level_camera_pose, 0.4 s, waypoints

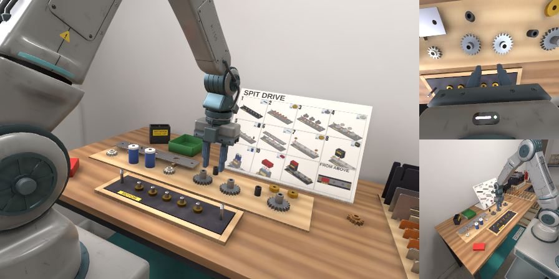R 35 279 613, 0 100 0, 90 0 -43, 36. Base. Camera 1220, 3 32 95, 100 -9 0
R509570403500600500590500457036 B500500500

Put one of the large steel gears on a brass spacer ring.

R522575407501600500590499457036
